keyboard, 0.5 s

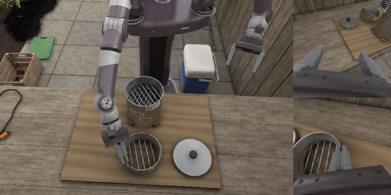R -79 761 263, 30 69 -66, -90 -1 -43, 4. L 393 619 600, -36 57 -74, -84 14 52, 94. Camera 826, 1 81 58, 100 -1 0

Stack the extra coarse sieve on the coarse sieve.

R> r13 x4
